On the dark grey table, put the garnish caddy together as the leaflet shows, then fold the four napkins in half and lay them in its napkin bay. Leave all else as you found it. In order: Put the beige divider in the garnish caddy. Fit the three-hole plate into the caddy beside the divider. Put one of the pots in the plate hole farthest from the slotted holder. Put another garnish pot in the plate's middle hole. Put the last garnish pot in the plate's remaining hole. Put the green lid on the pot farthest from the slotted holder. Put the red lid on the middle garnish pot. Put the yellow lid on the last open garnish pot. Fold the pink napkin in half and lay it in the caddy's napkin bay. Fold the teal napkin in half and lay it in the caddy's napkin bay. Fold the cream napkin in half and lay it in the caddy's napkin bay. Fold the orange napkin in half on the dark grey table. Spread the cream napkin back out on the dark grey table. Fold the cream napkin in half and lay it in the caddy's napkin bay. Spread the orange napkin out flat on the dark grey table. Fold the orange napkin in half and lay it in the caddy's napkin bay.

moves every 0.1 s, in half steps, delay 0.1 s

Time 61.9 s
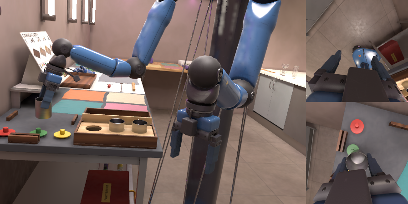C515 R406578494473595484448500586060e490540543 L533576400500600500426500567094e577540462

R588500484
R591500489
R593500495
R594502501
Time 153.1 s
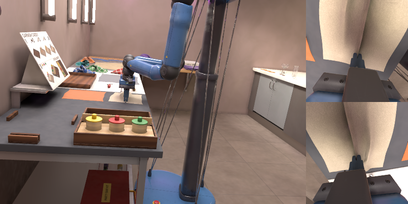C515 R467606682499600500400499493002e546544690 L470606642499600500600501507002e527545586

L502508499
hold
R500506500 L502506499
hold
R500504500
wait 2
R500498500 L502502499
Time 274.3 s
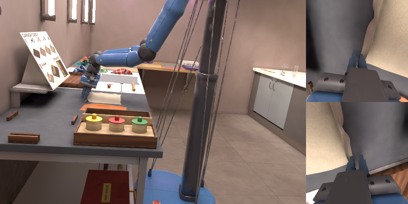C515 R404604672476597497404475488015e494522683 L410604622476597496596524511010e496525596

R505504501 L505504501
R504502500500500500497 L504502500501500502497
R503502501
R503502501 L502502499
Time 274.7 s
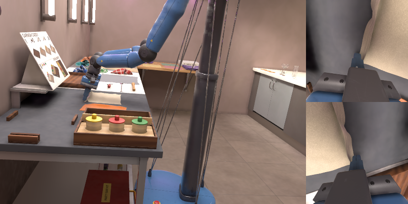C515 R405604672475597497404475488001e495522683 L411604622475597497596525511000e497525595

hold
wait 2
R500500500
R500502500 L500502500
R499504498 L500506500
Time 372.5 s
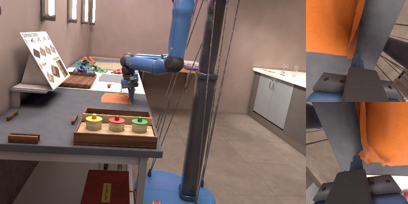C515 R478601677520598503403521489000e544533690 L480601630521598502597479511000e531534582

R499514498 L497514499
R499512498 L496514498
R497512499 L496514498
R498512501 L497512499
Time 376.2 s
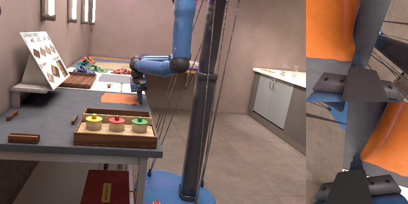C515 R489605685517598510414520454000e556532692 L493605632520598502597480511000e538533576

hold
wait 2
R505504501
R508504502 L509504499
R512504504 L512504500
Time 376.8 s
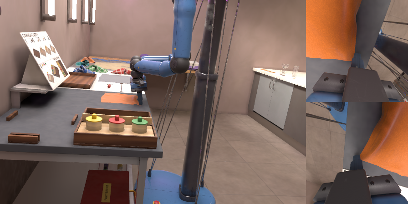C515 R489605685517598510414520454000e556532692 L494605632520598502597480511000e538533575

R514504503 L514504501
R514504503 L516504500
R514504503 L513502499
R512504504 L511502498
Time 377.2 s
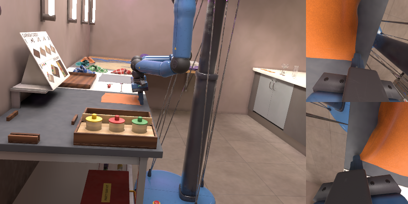C515 R490605686517598510414520454000e558531692 L495605632520598502597480511000e539533574

hold
hold
hold
R503490501500504500500 L500488500498500501500
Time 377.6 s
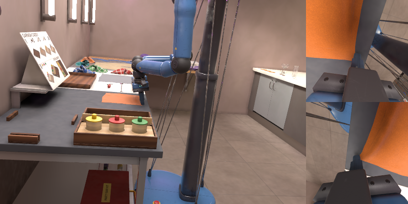C515 R491605686517598510414520454000e558531692 L496605632520598502597479511000e539533574

R500476500498508501500 L498474501499500503500
R496468498498508504500 L496468500500500504500
R495470496498508504500 L495470499500500504500
R496482498 L496482500499500503500
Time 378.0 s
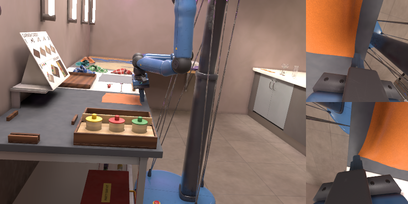C515 R490599685515599507411517459000e560531692 L495599632517598502598482511000e540533573

R498494501
hold
hold
hold
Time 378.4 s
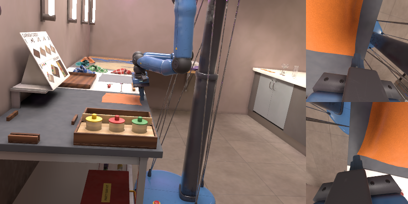C515 R490599686516599507410517459000e560531692 L495598632517598502598483511000e540533573

hold
R481488493499508505540 L481488500500500504540
R462476488498516508540 L461476501498500508540
R453474489496518509540 L453474503499500510540
R453474489496518509540 L454474502499500510540
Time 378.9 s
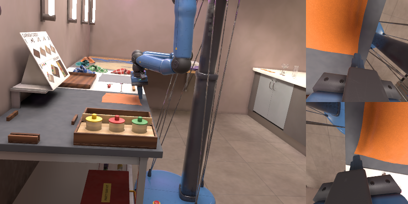C515 R485595684512599505407513466000e556532691 L490595632513599501599487511000e538533575

R455474488496518509540 L454474502497500511540
R458476488496516509527 L456476501497500511534
R459490490498514508500 L458490500500500507500
R460504492499512505500 L458504500499500505500
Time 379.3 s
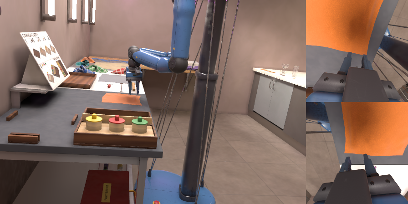C515 R475590682505600501403505478046e550533691 L479590632505600500599494511046e535533579

R460510492499508505500 L460510499499500505500
R460510492499508505500 L458512500499500505500
R460510492500510504500 L458512500500500504500
R463510492500508504500 L462510500500500504500
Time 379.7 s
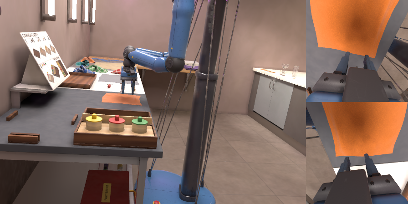C515 R466592680501600500401501486046e543533690 L470592632502600500599498511046e530534583

R478506495499504503500 L478506499
hold
hold
hold
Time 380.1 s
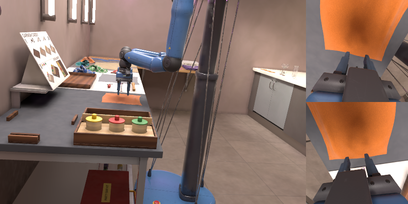C515 R462593679500600500401500489046e541534689 L466594632501600500599499511046e529534584

hold
hold
hold
hold
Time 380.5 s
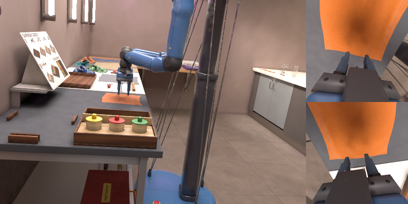C515 R462593679500600500401500489046e541534689 L466593632500600500599500511046e529534584

R501518502500502500500 L498516501500502500500
R501534502500504500500 L498532501
R501538502500504500500 L497538499500504500500
R499534503 L497534499
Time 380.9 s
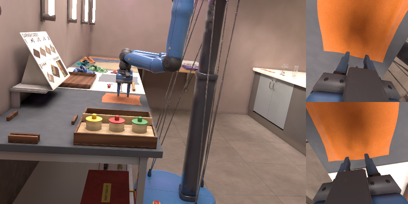C515 R462598679500600500400500490046e541534689 L466598632501600500600500510046e528533584

R501524502500502500500 L498524501
R500514500 L498514501
R500510500 L500510500
R500510500 L502512499
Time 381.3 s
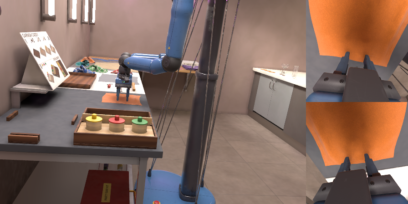C515 R462603679500600500400500492046e540534689 L465603632501600500600499509046e528533584

R500510500 L502512499
R500510500 L498508501
L498504501
hold
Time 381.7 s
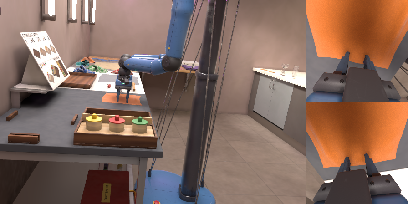C515 R462606679500600500400500492046e540534689 L465605632500600500600500509046e528533585

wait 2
R500502500 L502502499
R500504500 L500506500
R500506500 L500508500
L500510500
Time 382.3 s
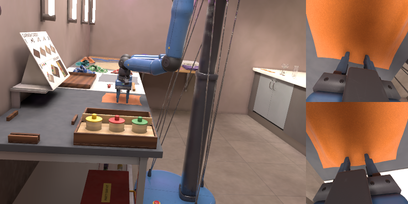C515 R462606679500600500400500492046e540533689 L465606632500600500600500509046e528533585

hold
L500508500
hold
hold
R500508500 L500506500
hold
hold
R500506500
L500508500
hold
hold
L500506500
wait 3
R500506500500500500493 L500506500500500500493
hold
L500508500
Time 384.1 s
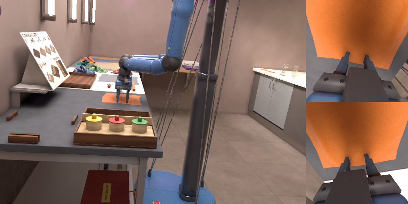C515 R462606679500600501400500492046e540534689 L465606632500600500600500509046e528533585

L500508500500500500493
R500506500498500501493
L499506498500500500493
R500506500500500500493
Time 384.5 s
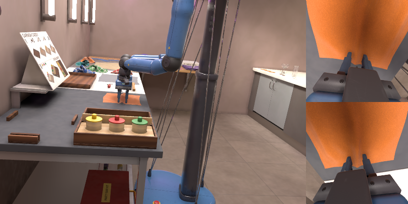C515 R462606679499600500400500492033e540534689 L465606632500600500600500509028e528533585

L499508498500500500493
R497506499500500500493
L499508498500500500493
R497508499498500501493
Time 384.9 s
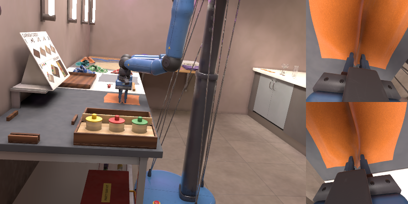C515 R462606679500600501400500492021e540534689 L466606632500600500600500509016e528533585

L499508498500500500494
R498506501500500500494
L497508499500500500496
R497506499500500500497
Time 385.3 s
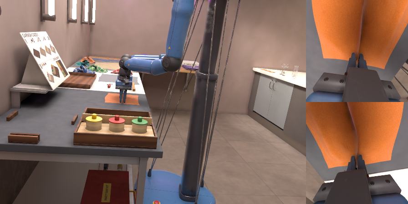C515 R462606679500600500400500492009e540534689 L466606632500600500600500509006e528533585

L499508498500500500497
R498506501500500500497
R498508501
hold
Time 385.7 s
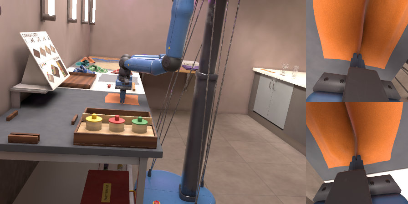C515 R462606679500600501400500492002e540534689 L465606632500600500600500509002e528533585

R498506501498500501504
L500508500500500500504
hold
R498508501
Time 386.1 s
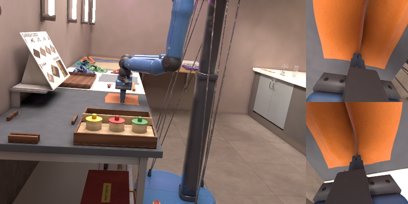C515 R462606679499600500400499492002e540534689 L465606632499600500600501509002e528533585

hold
hold
R498506501
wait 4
R498502501 L500502500500502500500
R498496501 L500494500
R500484500499502503500 L500482500499502503500
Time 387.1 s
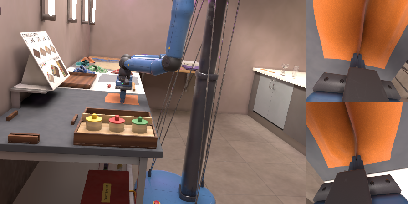C515 R462606679499600500400499492002e541534689 L465606632499600500600501508002e528534584

R502472499500502504500 L500472500500500504500
R502462499500500507500 L502464499499500505500
R500456500500500507500 L502456499500500507500
R500452500500500507500 L500452500501500509500
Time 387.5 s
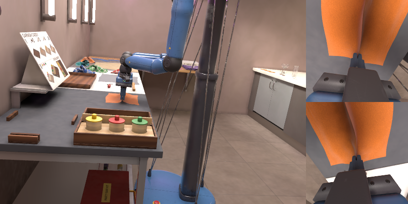C515 R462599679495600500400495492002e544533690 L465599632496600499600504507002e530534583

R500450500499500510500 L499450498499500510500
R497448499499500510500 L497448499497500511500
R500448500499500510500 L498446501497500511500
R500444500498500513500 L498444501498500513500
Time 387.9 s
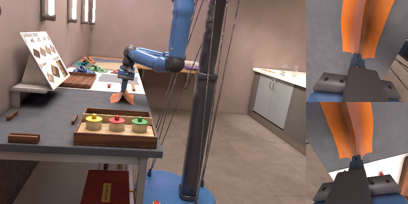C515 R462587679488599499401488493002e549533690 L465587632488599499599512507002e533534581

R497444499499500514500 L497444499500500512500
R485446498498498513500 L489446497500498512500
R469450495500494512500 L479452496498494513500
R455460495501492509500 L467462496499492510500
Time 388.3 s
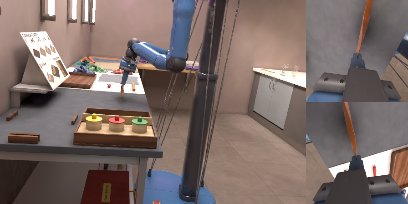C515 R460575679478597498403478491002e549533691 L463574632478598498597522509002e533534580

R445472494499492505500 L458470497499492505500
R438480494499490505500 L454478498499490505500
R438482494499490505500 L455484495498490504500
R439484493499490503500 L455484495498490504500
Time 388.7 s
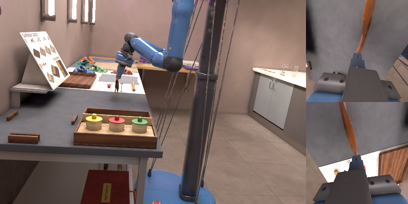C515 R447569678473596496405473485002e538534689 L454568631474596496595527515002e528533585

R439484493499490503500 L455484495500490504500
R441484492499490505500 L457486496500490504500
R444486492499490505500 L457486496498490504500
R454488493499492503500 L465488496499492503500
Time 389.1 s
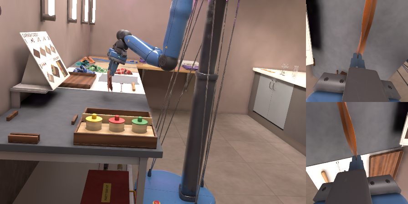C515 R434565676471595493407470478002e525533688 L444565630472596493593529522002e521533589

R464490494501494502500 L473492498499494503500
R475494497499496503500 L483494499499496503500
R485494498 L490494499499496503500
R495496499500498500500 L496496500
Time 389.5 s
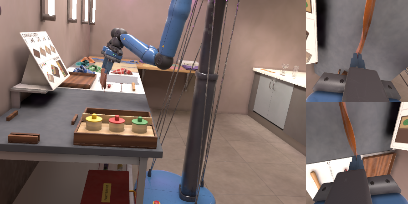C515 R426564675470595491409469474002e519532687 L439564630470595491591531526002e518532591

R499498498 L498498501500500500500
L500500500
hold
hold
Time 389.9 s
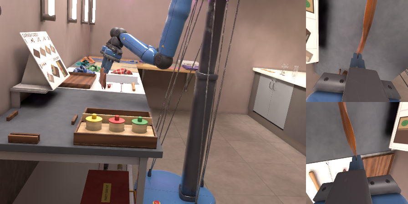C515 R425563675470595491409469473002e519531687 L438563630470595491591531526002e518532591

R500500500
hold
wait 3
B500500501
B500501508
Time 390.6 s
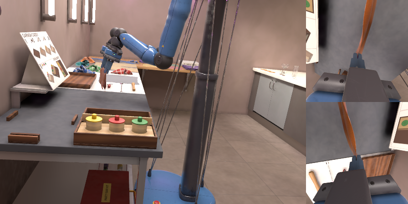C515 R425563675470595491409469473002e519531687 L438563630470595491591531527002e518532591

B500502519
B500503531
B501505543
B501506553
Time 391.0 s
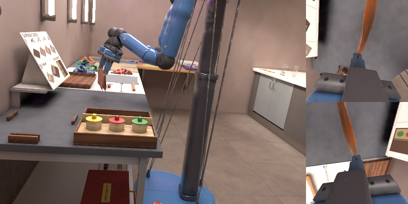C515 R422563662471595488412469465002e514531682 L439563618471595488588531535002e522532587

B501507561
B500507567
B500508572
B500508574
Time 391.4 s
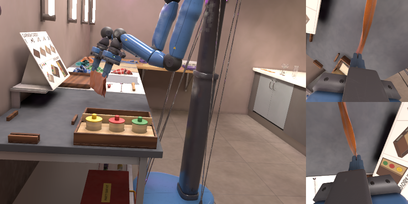C515 R419563630474595483421469447002e504531669 L444563591474595483580531552002e532532578

B501508574
B501508571
B501507567
B500506560
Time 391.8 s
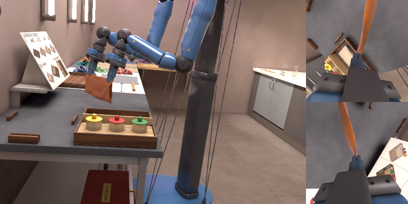C515 R423563597479595478434469431002e498531654 L456563564479595478566531568002e545532570

B500506551
B500505540
B500503529
B500501517
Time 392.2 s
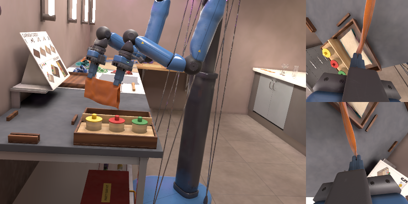C515 R429563578481595475444469423002e495531644 L466563550482595475557531576002e553532568

hold
hold
hold
hold
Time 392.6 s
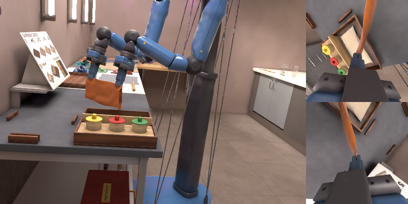C515 R429563577482595475444469423002e495531644 L467563549482595475556531577002e553532568

hold
hold
hold
R502500492500496500500 L505500497500496500500
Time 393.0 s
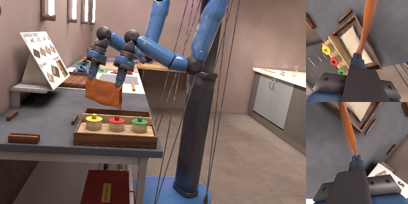C515 R429563577482595475444469423002e495531644 L467563549482595475556531577002e553532567

R505500481498490501500 L513500494498490501500
R508500467498484501500 L523500488498484501500
R512500455498478501500 L530498484498478501500
R515498444497474502500 L535500481497474502500
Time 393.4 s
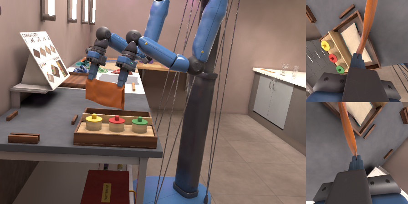C515 R431564570484595472454468417002e493531641 L471563547484595472546532583002e556533568

R518498437497472502500 L539500479497472502500
R520500436496470500500 L539500479496470500500
R519500435496470500500 L535500481496470500500
R522500433496470500500 L535500481496470500500
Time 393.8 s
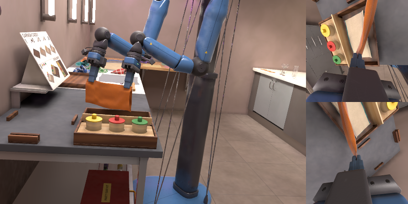C515 R435564555490594467474465410002e490528634 L480563542490594466526535590002e561533568

R524500432496470500500 L536502478497470499500
R528500427496472500500 L533502473497472499500
R530502423497474502500 L531502467498472501500
R527506422498476501500 L529506459498476501500
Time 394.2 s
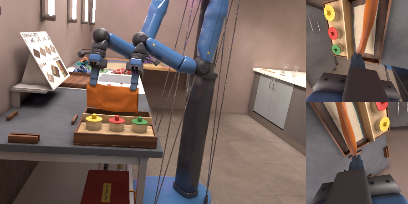C515 R441564539497593463495463407002e487525625 L487564536498593463506537593002e564533567

R524508424497480499500 L527508456497482499500
R523508430497484499500 L524510455499484498500
R521510435500488500500 L521510457500486500500
R516512446500490500500 L515512463498490501500
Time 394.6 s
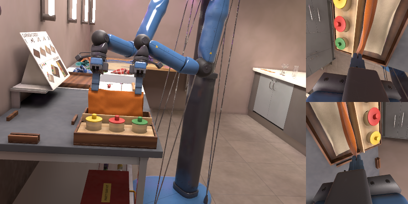C515 R446566523503593463506463407002e484518614 L492566526503593463494537593002e565533567

R513512457 L512514467498494501500
R509510473498496501500 L509512476500496500500
R506508482 L505510485
R504508488 L503506489
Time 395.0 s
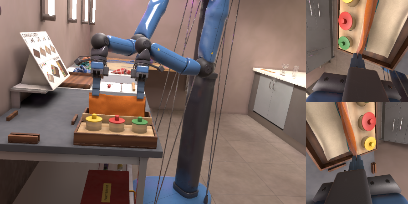C515 R448569516504593463510462408002e483515608 L494569520504593463490538592002e566533567

R502506492500500500500 L502504492
hold
hold
hold
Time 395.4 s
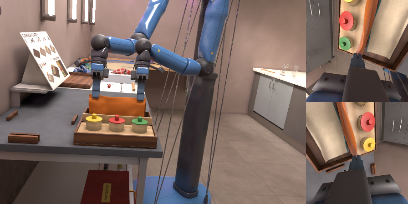C515 R448570514504593463510462408002e483514607 L495570519504593462491538592002e566533567

hold
hold
hold
R502500499
